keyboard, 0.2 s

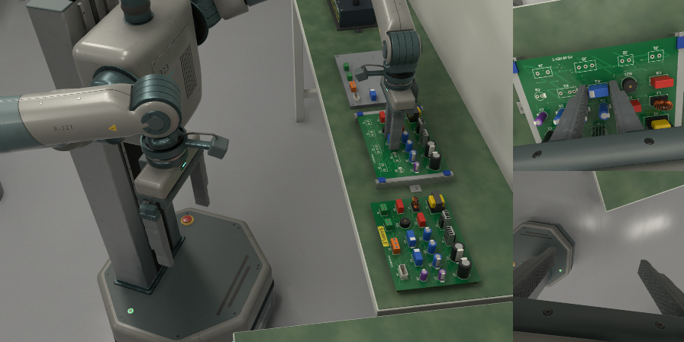R -177 773 683, 0 100 0, -37 0 -93, 128. L 260 1001 1142, 0 100 0, -8 0 100, 34. Base. Camera 1039, -5 69 72, 100 7 0

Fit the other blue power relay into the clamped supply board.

L> d1 r12 w1
